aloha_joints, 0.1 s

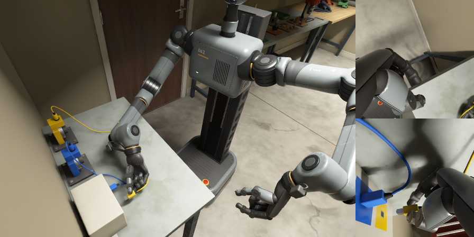R joints 38 12 -24 63 -116 50 -10, 692 78 46, 77 63 -8, -36 33 -87, 1, tips 14 33 123, 24 55 124, 6 45 63, -14 43 56. L joints 69 108 -88 91 -42 58 -107, 533 394 193, 23 -86 -45, -22 -50 84, 10, tips 17 -28 123, 25 -64 125, 6 -44 75, -13 -40 67. Torso joints 599. Base. Camera 881 416 769, -57 -45 -69, -65 75 5
[1.199, 1.891, -1.536, 1.593, -0.733, 1.005, -1.864, 0.10, 0.017, -0.028, 0.123, 0.025, -0.064, 0.125, 0.006, -0.044, 0.075, -0.013, -0.040, 0.067, 0.666, 0.216, -0.427, 1.103, -2.033, 0.873, -0.180, 0.01, 0.014, 0.033, 0.123, 0.024, 0.055, 0.124, 0.006, 0.045, 0.063, -0.014, 0.043, 0.056, 0.599, 0.000, 0.000, 0.000]

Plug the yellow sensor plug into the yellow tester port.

[1.199, 1.890, -1.536, 1.593, -0.734, 1.005, -1.864, 0.10, 0.016, -0.027, 0.124, 0.026, -0.065, 0.125, 0.006, -0.044, 0.074, -0.013, -0.040, 0.066, 0.670, 0.214, -0.427, 1.097, -2.033, 0.872, -0.183, 0.00, 0.019, 0.051, 0.117, 0.023, 0.036, 0.115, 0.006, 0.045, 0.064, -0.013, 0.043, 0.056, 0.599, 0.000, 0.000, 0.000]
